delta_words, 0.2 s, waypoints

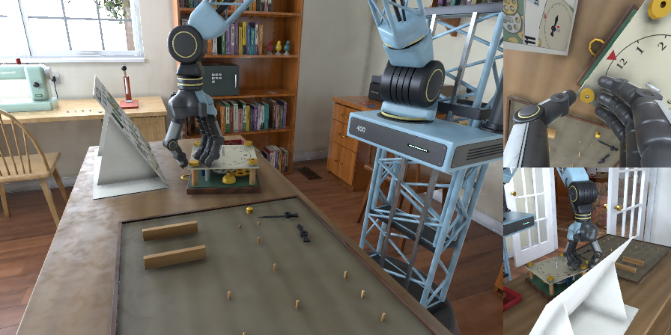R -146 295 789, -1 100 0, 80 1 60, 35, tips 0 -30 176, 30 26 178, 0 28 179, -30 26 178. Base. Camera 396, 1 38 93, 100 -2 0

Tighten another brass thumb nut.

R right 0 open 2t500499500i500503501m500501500r500502501 B500500500
